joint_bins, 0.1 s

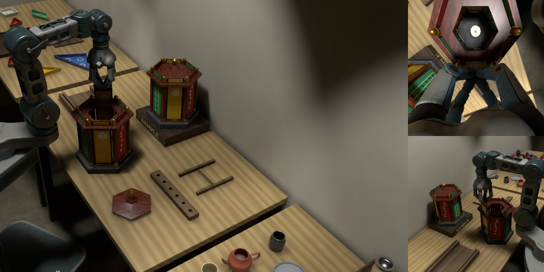R joints 52 -27 -13 106 0 87 -100, 402 -240 310, -1 0 -100, 25 97 0, 5, tips 0 -12 156, 12 0 157, 0 12 157, -12 0 156. Torso joints 577. Base. Camera -892 -1194 1269, 74 29 -60, 42 -90 8

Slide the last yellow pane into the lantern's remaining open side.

129 130 129 134 119 121 133 0 128 128 128 128 128 128 128 128 128 128 128 128 128 128 128 128
